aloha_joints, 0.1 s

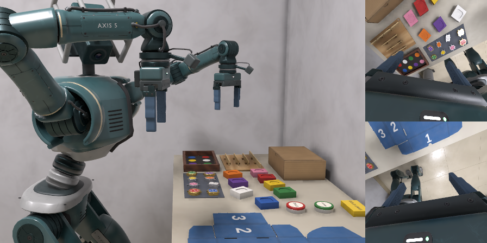R joints 7 126 18 118 134 -93 33, 306 -326 1113, 0 0 -100, 0 -100 0, 110. L joints 115 51 -92 92 108 -107 8, 461 272 1080, 0 -1 -100, -59 -81 1, 110. Torso joints 328. Base. Camera 463 -1136 1246, -12 98 -16, 99 12 -1
[2.014, 0.882, -1.600, 1.602, 1.878, -1.868, 0.137, 1.00, 0.120, 2.203, 0.318, 2.054, 2.331, -1.620, 0.568, 1.00, 0.328, 0.000, 0.000, 0.000]

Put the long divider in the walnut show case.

[2.009, 0.949, -1.608, 1.526, 1.821, -1.904, -0.124, 1.00, 0.119, 2.203, 0.318, 2.054, 2.330, -1.619, 0.568, 1.00, 0.329, 0.000, 0.000, 0.000]
